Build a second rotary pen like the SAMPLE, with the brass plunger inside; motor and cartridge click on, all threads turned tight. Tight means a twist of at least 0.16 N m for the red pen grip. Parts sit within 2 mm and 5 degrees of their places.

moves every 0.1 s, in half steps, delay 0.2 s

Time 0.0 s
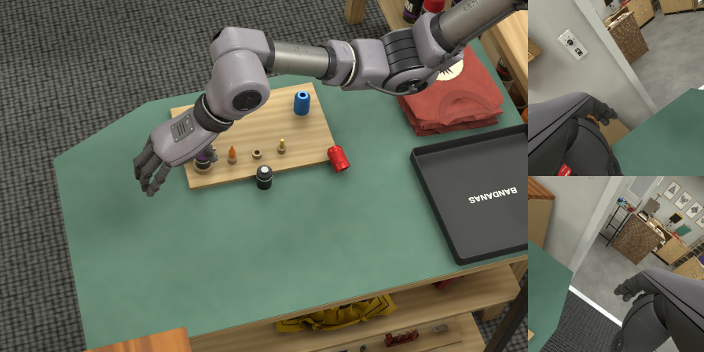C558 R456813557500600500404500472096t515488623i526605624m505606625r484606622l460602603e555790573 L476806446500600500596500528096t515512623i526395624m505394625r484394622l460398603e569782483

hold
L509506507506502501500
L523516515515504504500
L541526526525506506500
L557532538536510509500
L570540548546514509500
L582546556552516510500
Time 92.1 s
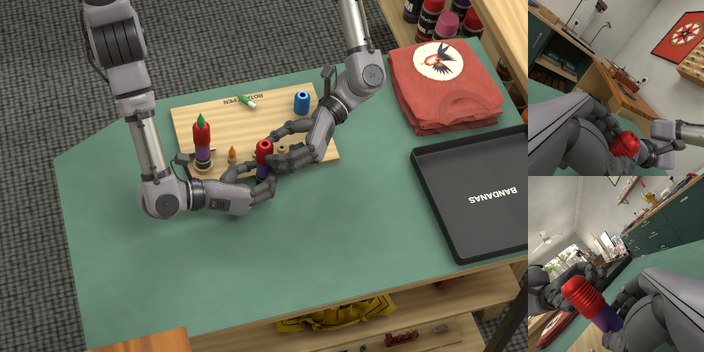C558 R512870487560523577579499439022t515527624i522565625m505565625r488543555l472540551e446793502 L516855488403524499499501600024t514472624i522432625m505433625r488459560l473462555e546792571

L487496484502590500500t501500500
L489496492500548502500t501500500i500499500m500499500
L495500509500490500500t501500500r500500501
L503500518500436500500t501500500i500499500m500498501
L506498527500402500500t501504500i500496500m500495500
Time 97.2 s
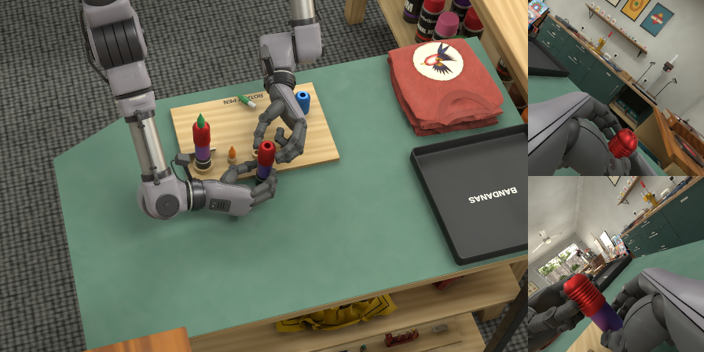C558 R512870486560523577579499439022t517528624i522566625m505564625r488543555l472540551e447793502 L513854489447524419416500555034t515473624i523424625m505424625r489460566l473463560e524782590

L510498488502574500500t500497500
L503498491504554499500t500500501
Lt501490497i500506499m500506499r500500499l500499499
Lt502478492i499512498m500512497r500500497l500500497
Rt505546475 Lt503474489i499514497m500513496
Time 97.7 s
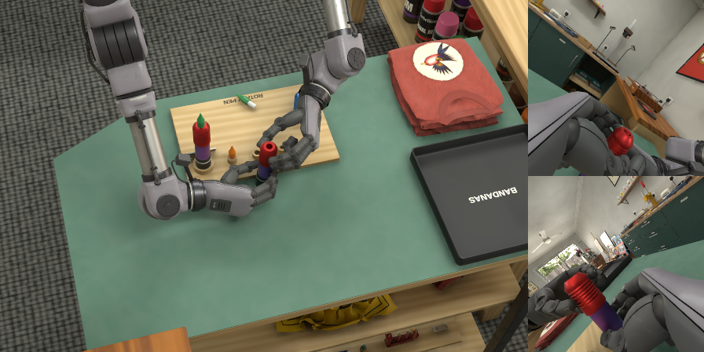C558 R512870486560523577579499439022t517528624i522566625m505564625r488543555l472540551e447793502 L514854488413524457455500590032t515471625i523424625m505424625r489460566l473463560e537786586

L500502500500504500500t503474489i499514497m500514495r500500497l500500497
L505500495498538500500i499514497m500515495r500500497l500500498
L515502490498582500500t503472488i499515497m500516495l500500498
L513502480500610498500t504469485i499516496m500516495r500500497l500500498
L500502476502616498500t504466483i499517496m500516495r500499497l500500498
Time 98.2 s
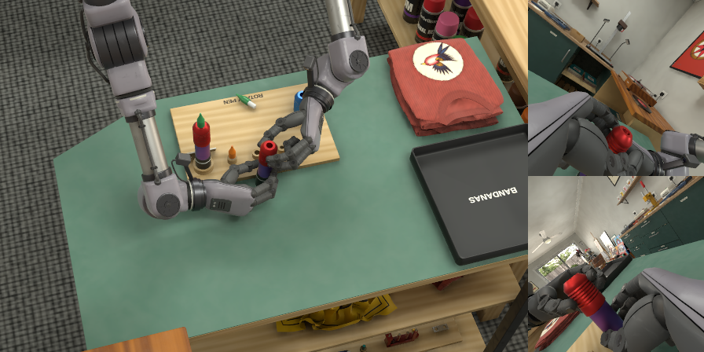C558 R512870487560523577579499438022t516528624i522566625m505564625r488543555l472540551e447793502 L514854488407523472471501596025t515467624i523428625m505427624r489460561l473463556e543790578

L493500483502582498500l500499498
Lt502468484i499512497m500516495r500499498l500499498
Rt502543476i498472488m500478489 L504500501502510498500t501472487i499513497m500517495r500499498l500499498
hold
L502500498
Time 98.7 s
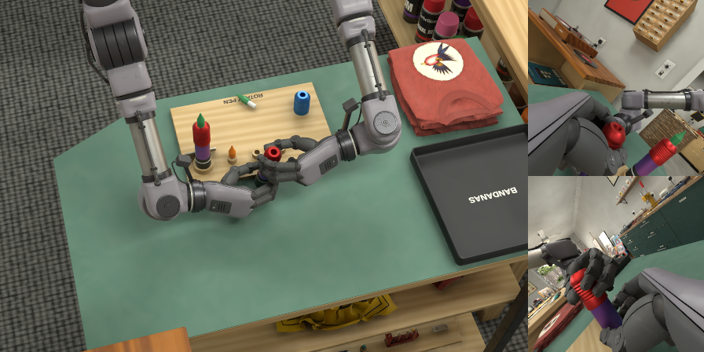C558 R513870486560523577579500438022t519530623i522569625m505565626r488543555l472540551e447793502 L514854487410524535536500593015t517461621i522433624m505430624r488459557l473462553e547795553

Lt502471485m500517493r500499499l500499499
Rt501542476
L500502500498500498500
L496502503495500495500
L497502505493500493500
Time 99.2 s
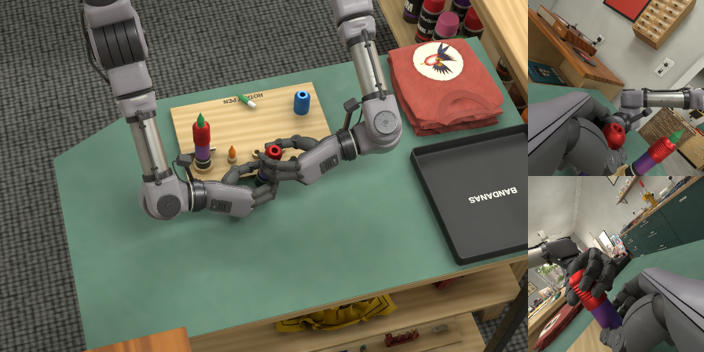C558 R513870486560523577579500438022t519530623i522569625m505565626r488543555l472540551e447793502 L514854487410525536537500593015t516462622i522434624m505430624r488457556l472461551e547795553

Rt500542477i498472489 L495502507493500493500
L497502507493500493500t501472486l500499500
L495502507493500491500
L495502507494498491500
L495504507494498491500
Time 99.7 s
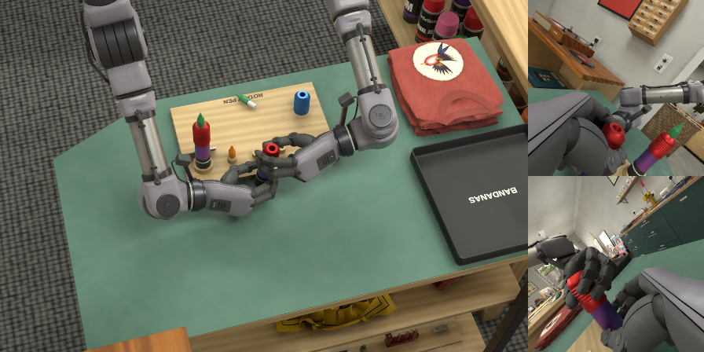C558 R512870486560523577579500439022t517529624i522568625m505565625r488543555l472540551e447793502 L513854488412533534538503593014t516461622i522434624m505430624r488457556l472460551e545795557

L495504507493500493500
L495504507493500493500
L495504507493500491500
L495502507495500493500i499512496m500519493
L497502505497500494500
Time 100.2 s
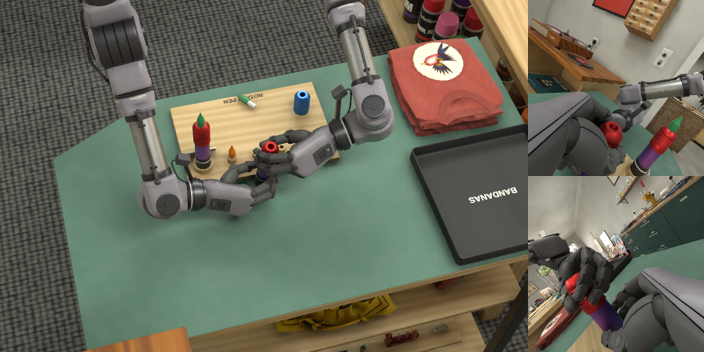C558 R512870487560522577579500439022t516529624i522567625m505565625r488543555l472540551e447793503 L512855490414541532537506593010t515459621i522436623m505431623r488457556l472460551e543794561

hold
L500502500t501480491i500508498
hold
Li500509498
R498502502 Lt501478489i499510497m500514494
R498500502 L500502502
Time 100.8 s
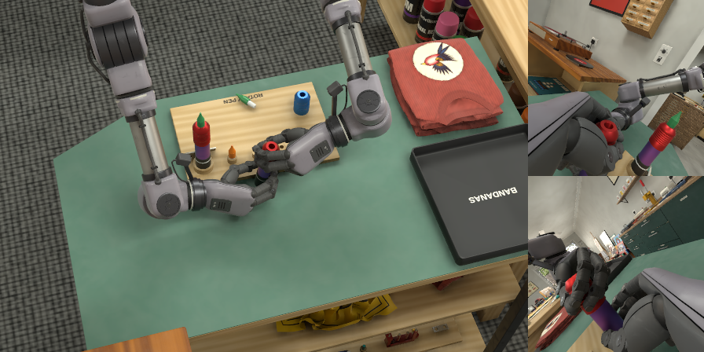C558 R512870487560523577579500439022t516529624i522567625m505565625r488543555l472540551e447793503 L511855490416543531538506592000t515454620i522440622m505437623r488457555l472460551e541794562

L496502503
L496502503
R498500500 L496502503
L496502503
L494502503
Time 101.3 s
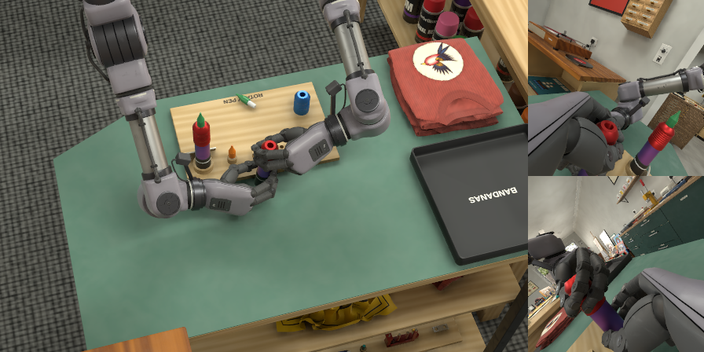C558 R512870487559523577579500439022t515529623i522567625m505565625r488543555l472540551e446793504 L510855491416544531538506592000t514454621i522441622m505439623r488457555l472460551e541794562

L494502503
L494502503
L494502503
L494502503
hold
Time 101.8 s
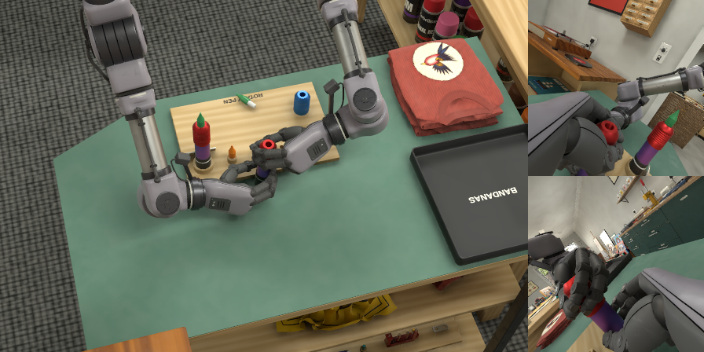C558 R512870487559523577579501439022t514529623i522567625m505565625r488543555l472540551e446793504 L509855491416544531538506592000t514454621i522441622m505439623r488457554l472460551e540794563

hold
L498500502501514504500
L501500504501526504500
L502500500499532504500
L502500502499534504500
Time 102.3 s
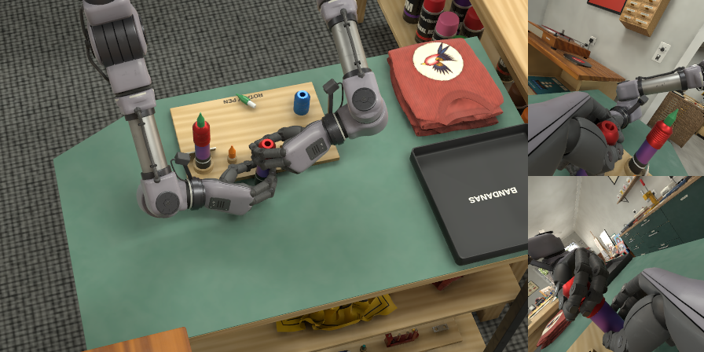C558 R512870487559523577579500439022t514528623i522566625m505565625r488543555l472540551e446794504 L509855492418544537544506590000t514455621i522441622m505440622r488457554l472460551e540795559

Rt505545476i498476490 L502500502498536502500
L502500502498534502500
L502500500498522502500
L500500500500510502500
hold
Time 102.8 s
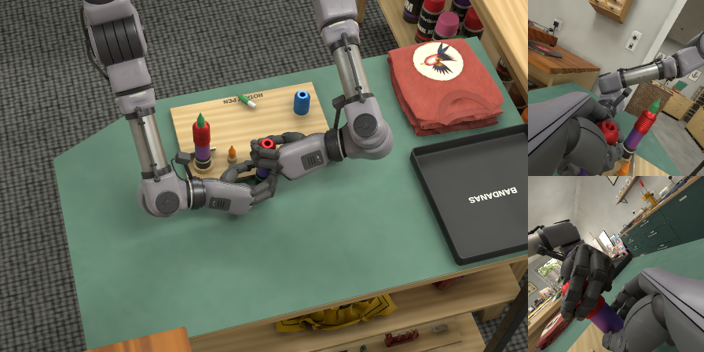C558 R512870487560523577579500438022t514527624i522565624m505564624r488543555l472540551e446794504 L511855493431544557567508574000t514454621i522441622m505440622r488458553l472460551e540796546

hold
L500500502500516502500
L502500502500526502500
Rt506547475i498478491m500480491 L500500498500522502500
hold
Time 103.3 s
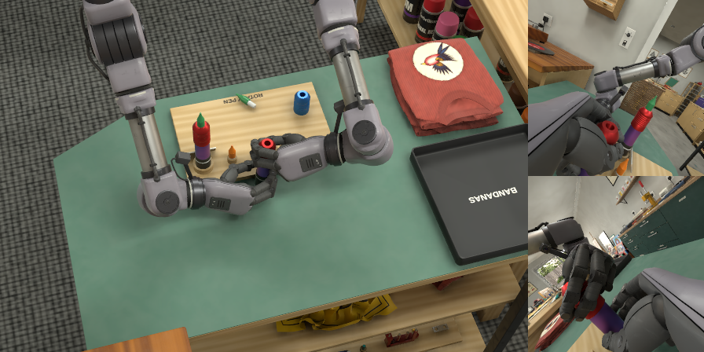C558 R512870487560522576578500438022t514527624i522565624m505563624r488543555l472540551e446794504 L511855493435544562572509569000t514454621i522441622m505440622r488458553l472460551e540796542

hold
Rt505548474m500482492 L500500502
Lt501483492i500508497m500509495r500500501
Lt500494498i500503500m500503499
R498498498 L500498500t500501500i500499500m500499500r500500501
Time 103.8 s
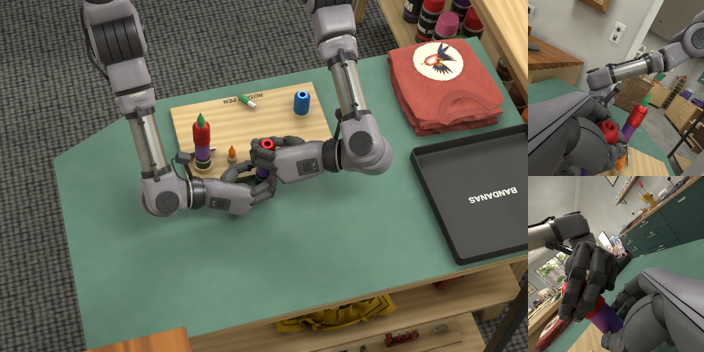C558 R512870487561523576578500438022t515526624i522565624m505563624r488543555l472540551e446794505 L511855493438544566576509565000t515454621i522440622m505440622r488458553l472460551e539795540

Lr500500501
Rt504538484i499483494m500486494 Lt500500499
Rt502514496i500494498m500495498 Lt500500499i500500499m500500499
Rt501499500i500500499m500499500 Lt500502499i500498500m500498499
Ri500501500m500500499 Lt499511501i501491501m500493500r500502502l500501502
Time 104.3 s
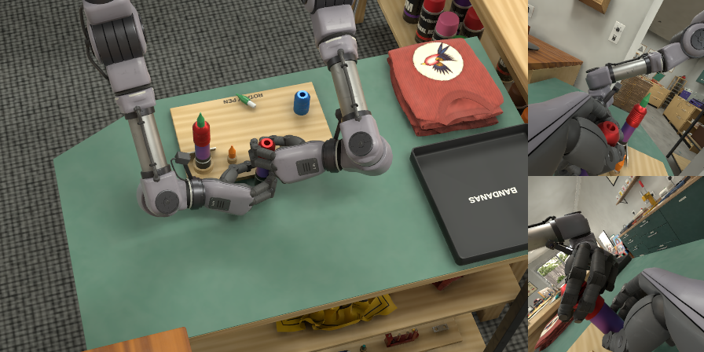C558 R512870487560523577579500438023t514527624i522565624m505564624r488543555l472540551e446794504 L511855493439543566576509564004t515457622i522438623m505437623r488458553l472460551e539795540

Rt500499500 L500500500t500521502i501483502m500487501r500502506l500501504
Ri500501500m500501500 Lt500522503i502481502m500482502r500501511l500501504
Rt500498499i500502500m500503500 Lt501519502i501485502m500485502r500501508l500501505
Rt501494500i501507501m500508501r500499503l500499502 Lt500515501i501488501m500489501r500500506l500501504
Rt501491500i501511501m500512501r500499505l500499504 Lt500510500r500500503l500501504
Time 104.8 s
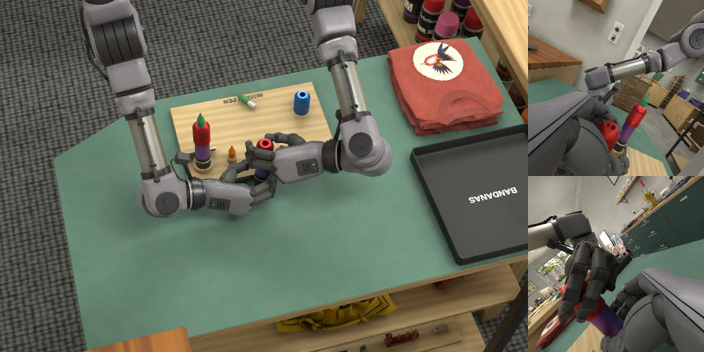C558 R512870487560523577579500439028t514523624i522567624m505565624r488543555l472540551e446794504 L511855493439543567576509564042t515478624i524419625m505421625r489460561l473461555e539795539

Rt501491500i501512501m500511501r500499505l500499504 Lt500506500i500497500m500499500l500501502
Rt500496500m500506501r500499505l500499505 Li500501500m500501500
Ri500503500r500499505l500499504 Li500502500m500502500
Rt500501500r500499505l500499504 Li500503500
Ri500498500 Li500503500
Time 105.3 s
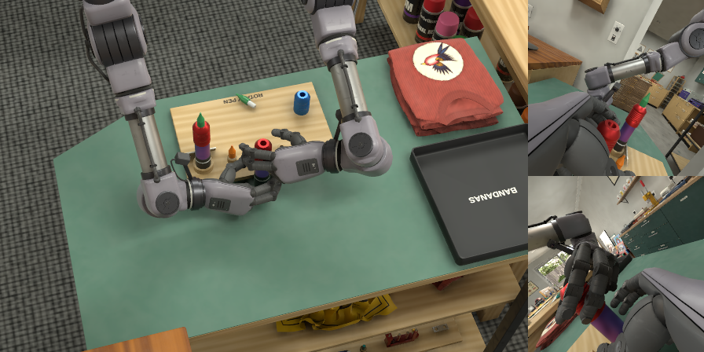C558 R512870487560523577579500439051t515514624i524580625m505578625r489541562l473539556e446793504 L511855493439543567576509564062t515490624i524411626m505414625r489460566l473462559e539795539

Rt500501500 Li500503500
hold
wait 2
R500498498 L502498498
R495490493 L506490489
R490480485 L512478476
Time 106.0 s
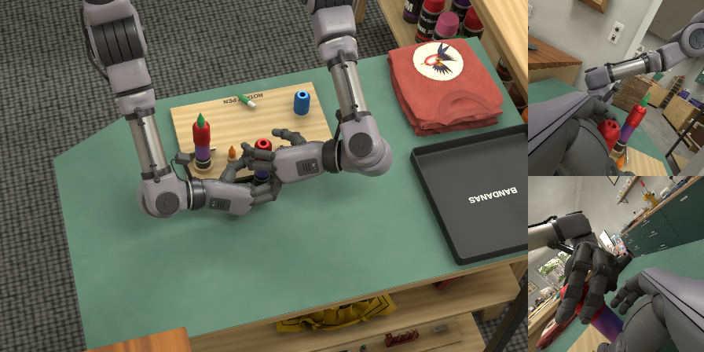C558 R512869487560523577579500439048t515515624i523579625m505578625r489540566l473538559e446794504 L511855493439543567576509564060t515490624i524415626m505415625r489460566l473462559e539795539

R485472482 L519468465
R480468479 L522462458
R464472475 L522464458500498498500
R449480472500502502500 L518474463499494496500
R437488469 L522486458499482492500
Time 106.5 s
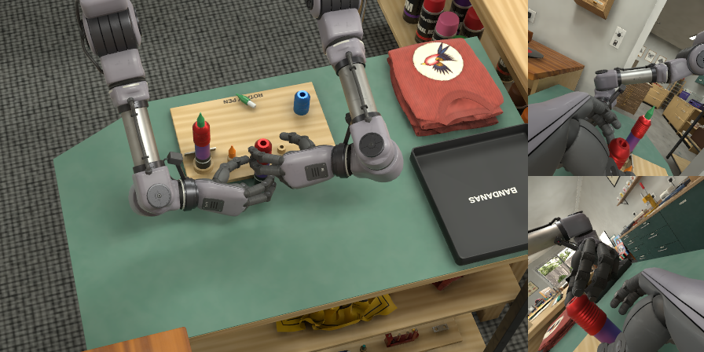C558 R507863482560523577579500439048t515515624i523579625m505578625r489540566l473538559e442795511 L516847484439544566576509564060t515490624i524415626m505415625r489460566l473462559e542795535

R435490472500502502500 L530494447500470486500
R444486476 L542496435499456480500
R457482484 L549494426498448476500
R466478489501498496500 L558494418496442476500
R474480490 L559494414494440477500
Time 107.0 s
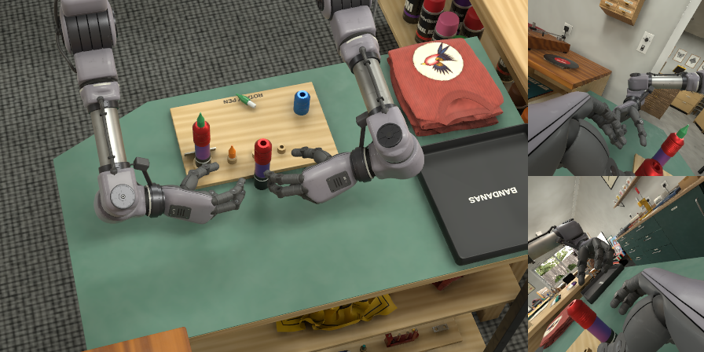C558 R492859475560524576578502438048t515515624i523579625m505578625r489540566l473538559e431795512 L525845468429553546555500584060t515490624i524415626m505415625r489460566l473462559e548795538

R485488492 L552496421495444479500
L548498430495450481500
L540500443496458486500
L535500450494464489500
L527500463496470490500
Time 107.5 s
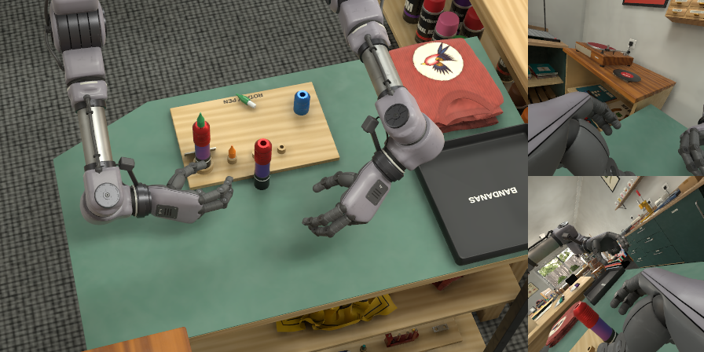C558 R488856474560523577579500438048t515515624i523579625m505578625r489540566l473538559e428795511 L538844447427567510512498599060t515490624i524415626m505415625r489460566l473462559e550795541

L520498475497478492500
L510500486497488496500
hold
R500498500
hold
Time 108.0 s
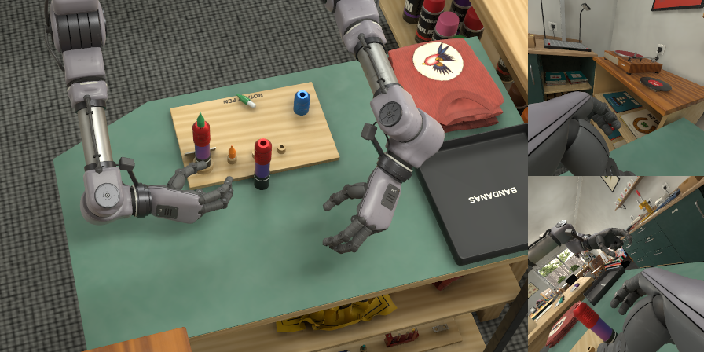C558 R488856474560523577579500438048t515515624i523579625m505578625r489540566l473538559e428795511 L542844441429571497495500600060t515490624i524415626m505415625r489460566l473462559e548795541

hold
hold
hold
hold
L500498498
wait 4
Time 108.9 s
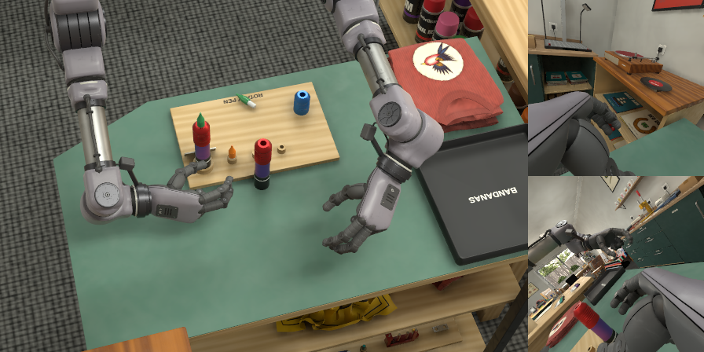C558 R488856474560523577579500438048t515515624i523579625m505578625r489540566l473538559e428795512 L542844441429571497495500600060t515490624i524415626m505415625r489460566l473462559e548795541

B495494500
B486483500
B477470501
B469461501
R496502501500500500500 L496502501 B465455501
B463453501
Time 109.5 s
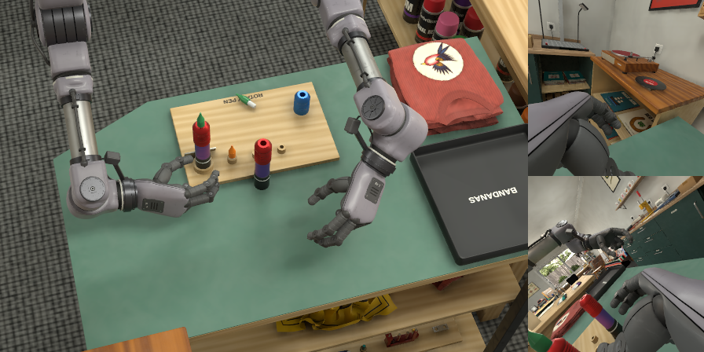C558 R476856479560523577579500439048t515515624i523579625m505578625r489540566l473538559e416795517 L530844446429571497495500600060t515490624i524415626m505415625r489460566l473462559e536795547

B465454501
B470461501
B478471501
B486483501
hold
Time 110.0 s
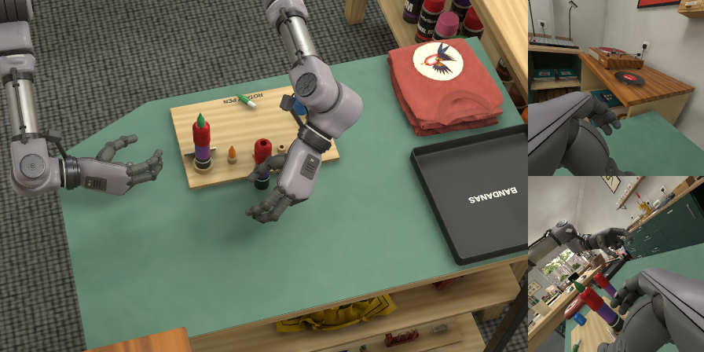C558 R451856490560523577579500439048t515515624i523579625m505578625r489540566l473538559e391795527 L505844457429571496495500600060t515490624i524415626m505415625r489460566l473462559e510795557

hold
hold
hold
R496500503
hold
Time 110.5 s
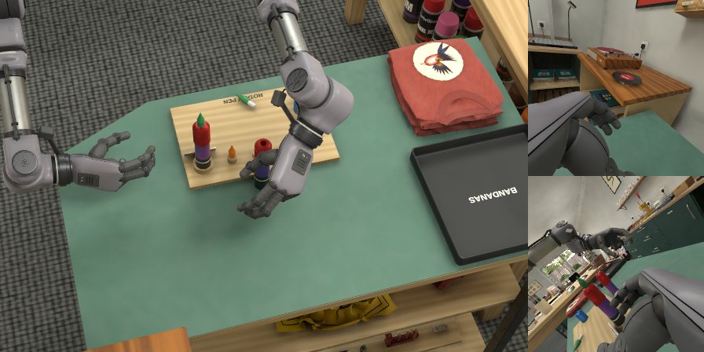C558 R450856490559523577579500439048t515515624i523579625m505578625r489540566l473538559e389795528 L504844458429571496495500600060t515490624i524415626m505415625r489460566l473462559e509795558

hold
hold
L495502521497504494500t500497500i500502500m500503500
L489502544494508487500t500494500i499506500m500506500
L481504572493514479500t500490500i499509500m500509500
L477504587490518475500t500489500i499511500m500511500
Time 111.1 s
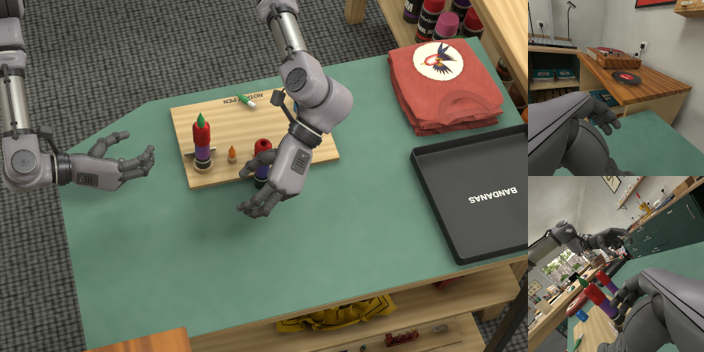C558 R450856490559523577579500439048t515515624i523579625m505578625r489540566l473538559e389795528 L503844460431573496497502600057t515489624i524416626m505417625r489460566l473462559e507795563

L478502607487522472500t500489500i499511500m500511500
L482502618487524468500t500497500i500503500m500502500
L485508622487526466500t502481495i499510497m500509497r500500498l500500498
L488518619489526467500t500501500i500503500m500502500r500500501l500500501
L495528620491526469500t500500501m500503501r500500501l500500501
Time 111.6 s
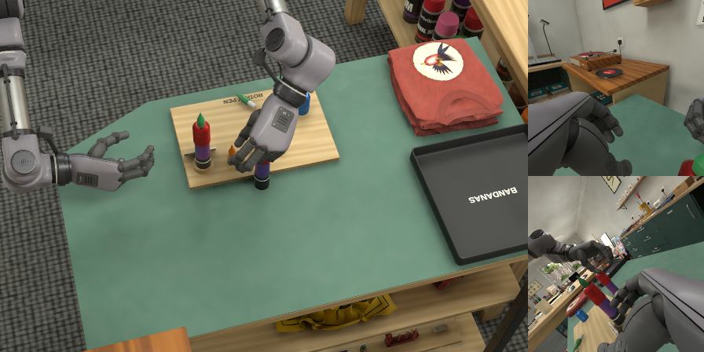C558 R450856491559523577579500439048t515515624i523579625m505578625r489540566l473538559e389795528 L499845486452588498516511598032t515476624i523429626m505429625r489460566l473462559e498792588

L499536620493528469500t500493498i500504499m500504499r500499500l500499500
L500540619495528468500t500502501i500499500m500500501r500500501l500500501
L503540611497528470500t500502500i500499500m500499500l500501500
L504536601498526474500t499506502r500500501l500501500
L504534592501524478500m500499500
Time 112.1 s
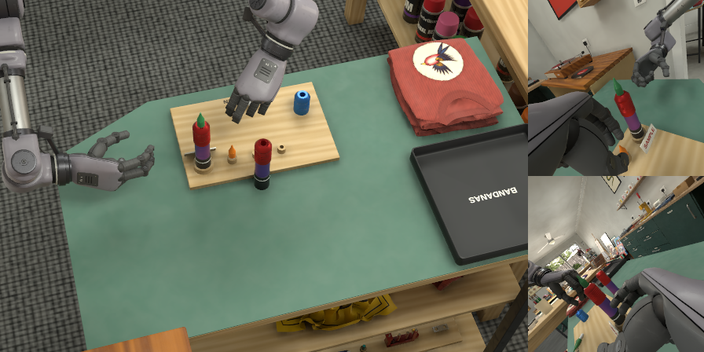C558 R449856491559523577579500439048t515515624i523579625m505578625r489540566l473538559e389795528 L499854518479598500542509590020t515469623i522435625m505434625r489460566l473462560e494781611

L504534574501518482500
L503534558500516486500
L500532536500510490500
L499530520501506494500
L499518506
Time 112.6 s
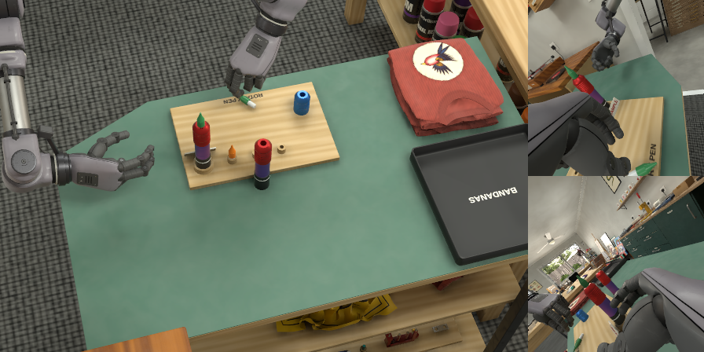C558 R449856491559523577579500439048t515515624i523579625m505578625r489540566l473538559e389795528 L501863538496600501559501581025t515473625i522433625m505433625r489460566l473463559e493775620

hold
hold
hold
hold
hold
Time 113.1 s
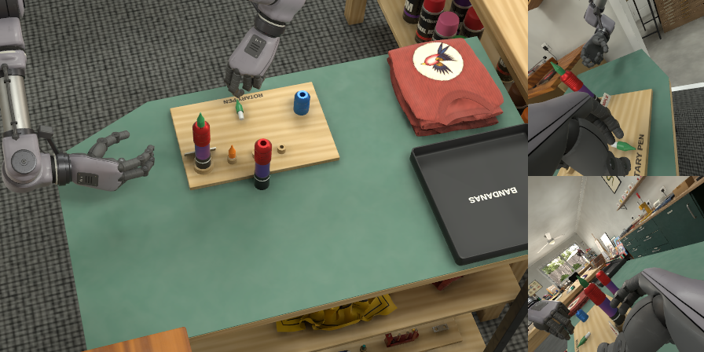C558 R450856491559523577579500439048t515515624i523579625m505578625r489540566l473538559e389795528 L501866539498600502560500580025t515473625i522433625m505433625r489460566l473463559e492775619

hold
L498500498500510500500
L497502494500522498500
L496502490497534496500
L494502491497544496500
